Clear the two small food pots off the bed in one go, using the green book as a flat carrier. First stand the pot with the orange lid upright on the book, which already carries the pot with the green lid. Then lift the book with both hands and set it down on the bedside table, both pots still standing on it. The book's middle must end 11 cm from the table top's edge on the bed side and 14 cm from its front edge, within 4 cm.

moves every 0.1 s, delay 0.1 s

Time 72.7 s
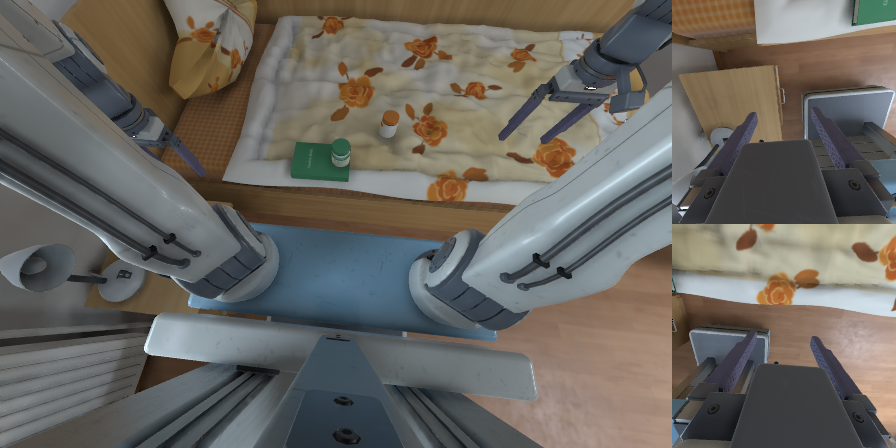C568 R606599341500600500599500490080e568501288 L412612329500600500599500489080e446498288

hold
R495501505 L504497504500500499500
R488502514 L509494511500500498500
R478505527501499500500 L518488522500499496500
R469506539501498500500 L526483531499499494500
R461508548502497500500 L531479537499499492500
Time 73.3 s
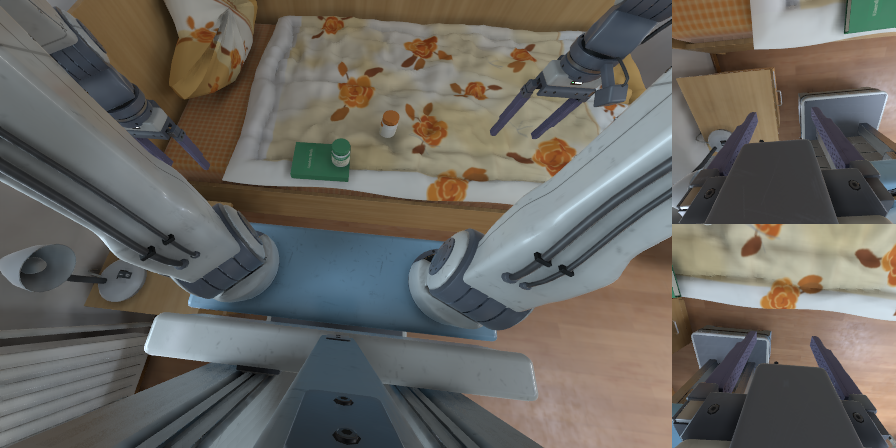C568 R600600349500600501600500490080e567503292 L417609335504600500599496490080e447498289

R457509553502497500500 L533478540499499491500
R456509554 L531479537500499491500
R456509554502498500500 L527482532500499493500
R456509554502498500500 L521486525500499494500
R455509554502497500500 L516489519500499496500
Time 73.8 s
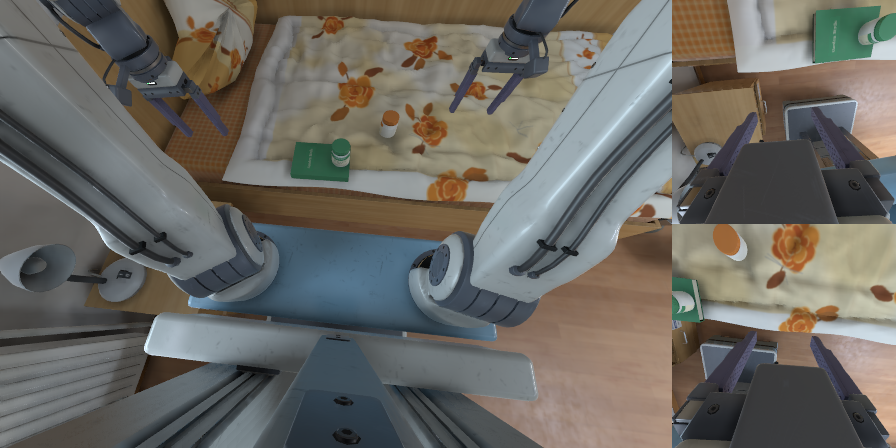C568 R583604369501600502600499494080e564507303 L429601349514599499599486491080e448499294

R455509554502497501500 L510493512500499497500
R456509554502497501500 L506496506
R456509553502497501500
R457509552503498500500
R461508548503498500500
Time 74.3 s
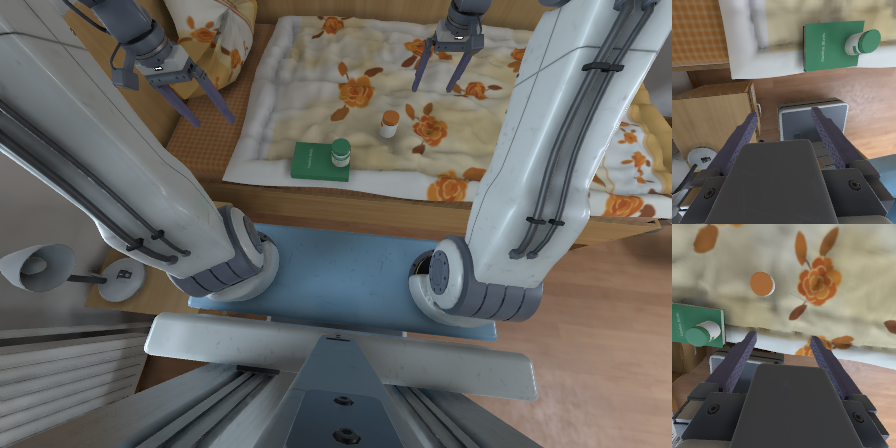C568 R564608392500600504600500498080e558518319 L433599353517598499598483492080e448500296

R466507542502498500500
R473505534
R479504525501499500500
R487502516
hold
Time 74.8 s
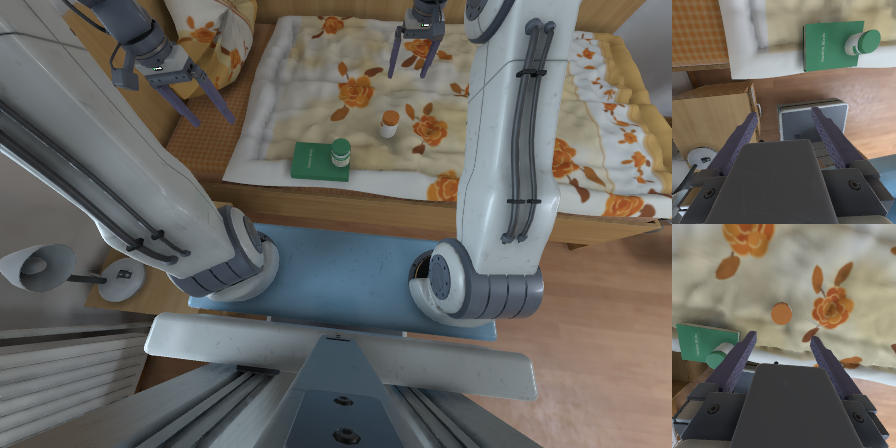C568 R551610408500600506600500500080e551532331 L433599353517598499598483492080e448500296

R498500503
hold
hold
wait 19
R500502500 L500502500
R500507500e500507500 L500507500e500508501
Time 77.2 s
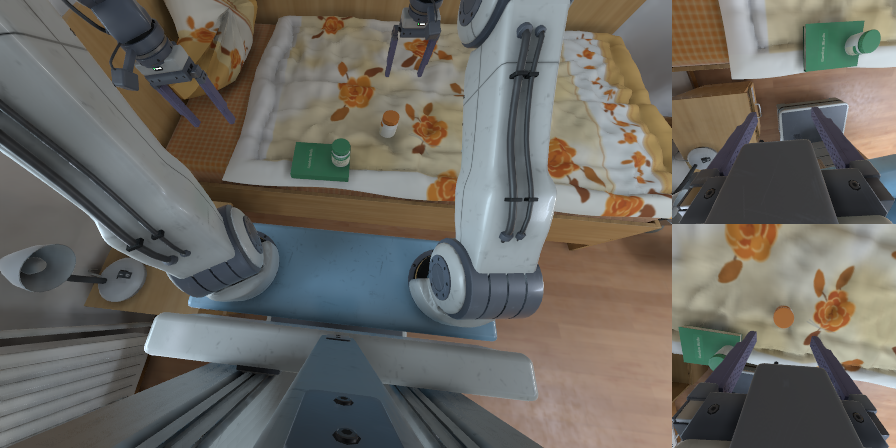C568 R550610409500600507600500500080e550534333 L433599353517598499598483492080e448500296

R500515500e500515500 L500515500e500516501
R500524500e500523500 L500523500e500523501
R500530500e500526501 L500529500e499526502
R500531500e500527501 L500531500e499527503
R500529500e500526500 L500529500e499527502
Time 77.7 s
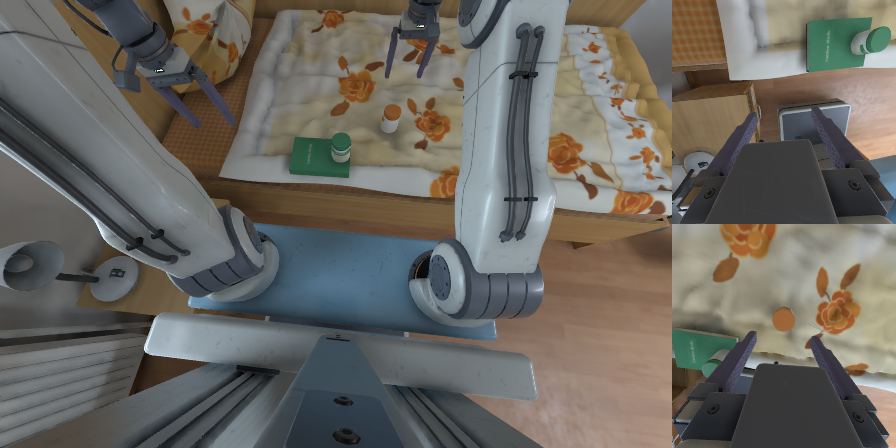C569 R549615407500600507600500500080e549536331 L431603351517598499598483492080e446502294

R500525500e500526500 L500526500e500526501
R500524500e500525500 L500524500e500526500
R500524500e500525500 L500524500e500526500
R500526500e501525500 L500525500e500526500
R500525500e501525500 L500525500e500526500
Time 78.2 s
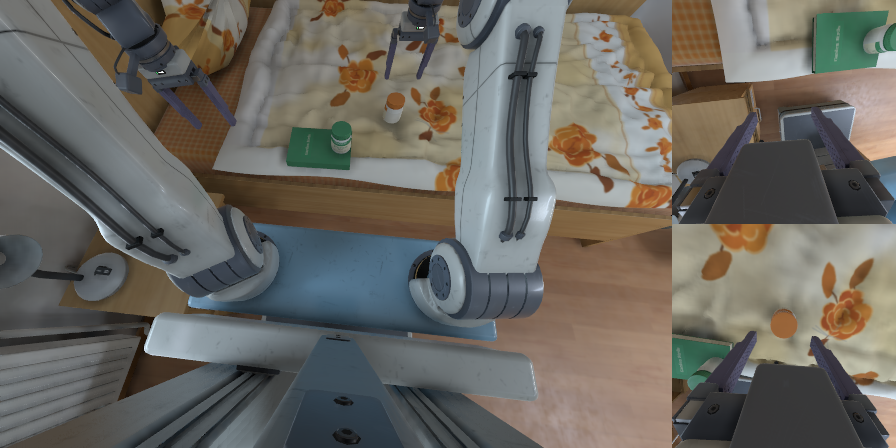C569 R547612406500600507600500500080e547533330 L429600351517598499598483492080e444498294

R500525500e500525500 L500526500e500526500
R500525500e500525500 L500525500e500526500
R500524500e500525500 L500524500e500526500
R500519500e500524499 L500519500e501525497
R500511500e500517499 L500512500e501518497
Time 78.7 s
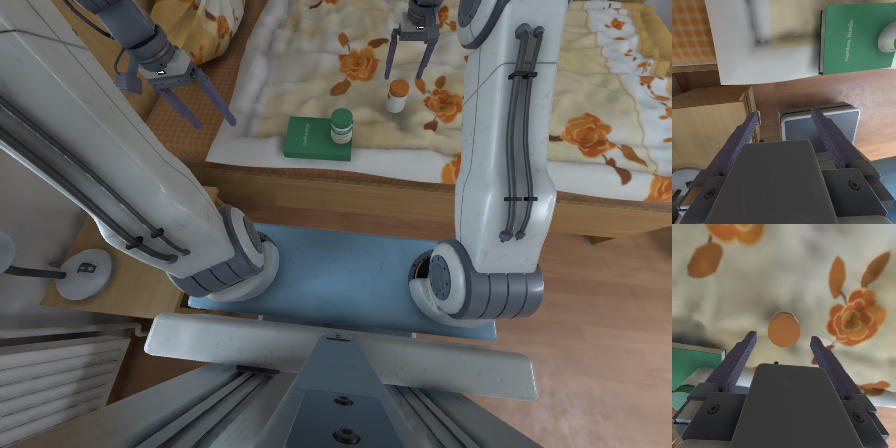C569 R552612405500600507600500500080e552535329 L434601349517598499598483493080e450501292

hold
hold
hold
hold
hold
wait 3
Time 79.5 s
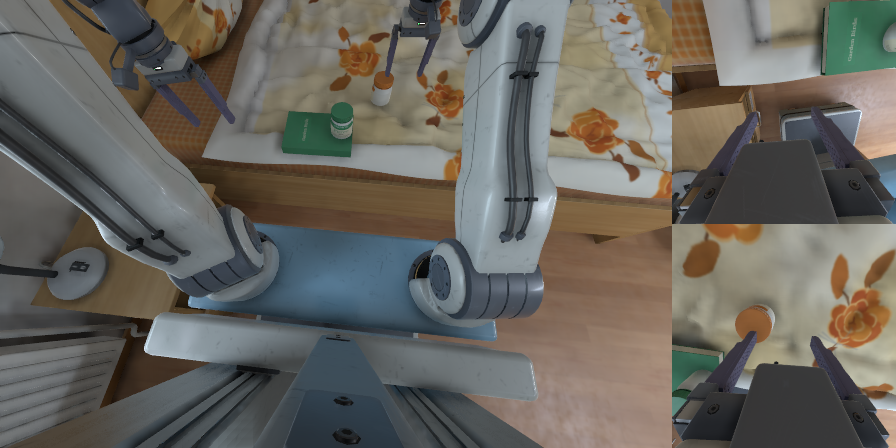C569 R548608407500600507600500500080e549532330 L431597351517598499598483493080e447498293

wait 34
R492500502
R483501504
R474501505
R471501505
R475500505
